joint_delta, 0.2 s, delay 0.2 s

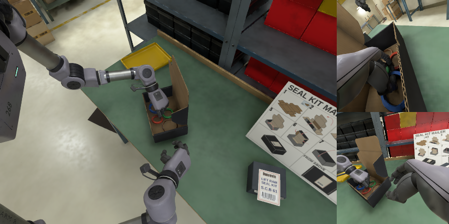R joints -3 23 95 -102 61 165, 433 -149 176, -13 70 -70, 96 28 10, 29, tips 15 25 124, 23 70 125, 5 69 125, -13 69 122, -33 70 109. L joints 8 6 71 -133 73 93, 438 114 7, 1 -5 -100, -26 97 -5, 1, tips 15 -33 108, 21 -52 108, 5 -45 63, -12 -43 56, -28 -40 51. Torso joints 618. Base. Camera 400 -399 841, 9 52 -85, 96 -27 -6

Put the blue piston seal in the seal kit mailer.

R499502502501500501501t500500500i500500500m500500500r500500500l500500500 L496498498496495498504t500503500i500494502m500500500r500500500l500500500 B500500500
